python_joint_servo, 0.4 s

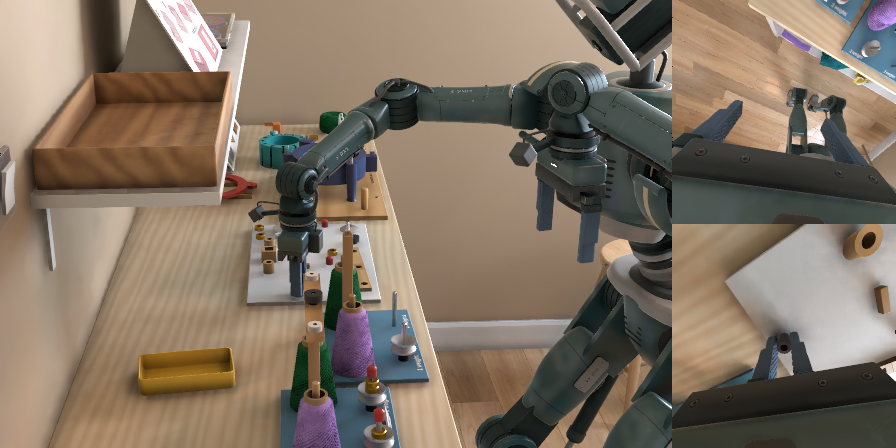R joints 89 35 -106 71 -86 73 -115, 560 -234 27, 0 0 -100, -48 -88 0, 18. L joints 127 71 -93 125 -61 109 -122, 307 286 301, 0 0 -100, 0 -100 0, 110. Torso joints 338. Base. Camera 962 1451 830, -25 -90 -36, -96 27 0
right.servo_j([1.545, 0.603, -1.858, 1.246, -1.494, 1.272, -2.009])
right.gripper.move(0.018)
left.servo_j([2.212, 1.246, -1.616, 2.185, -1.061, 1.900, -2.121])
left.gripper.move(0.110)
torso.move(0.338)
base.move(0.000, 0.000, 0.000)

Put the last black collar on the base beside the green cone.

right.servo_j([1.566, 0.614, -1.854, 1.275, -1.491, 1.291, -1.994])
right.gripper.move(0.010)
left.servo_j([2.212, 1.247, -1.616, 2.186, -1.061, 1.900, -2.121])
